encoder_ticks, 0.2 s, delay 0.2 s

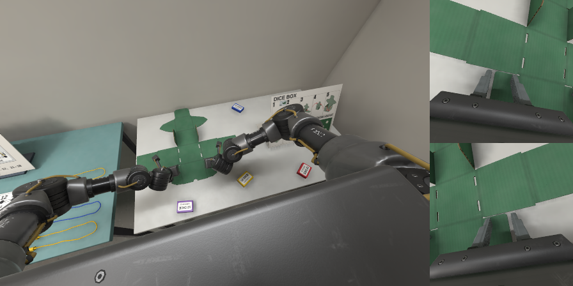R joints 60 20 -115 97 -27 -61 144, 484 -100 18, 56 9 -83, -1 -99 -11, 40. L joints 49 28 -101 99 -19 -62 121, 487 121 18, 56 -9 -82, -1 -99 10, 40. Torso joints 942. Base. Camera 118 -19 764, 53 -14 -84, -26 -97 0
2728,2274,736,3152,1735,1355,3686,40,2611,2362,895,3169,1827,1342,3428,40,942,0,0,2048

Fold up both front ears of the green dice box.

2719,2258,749,3131,1725,1359,3684,40,2601,2343,909,3153,1817,1335,3431,40,941,0,0,2048
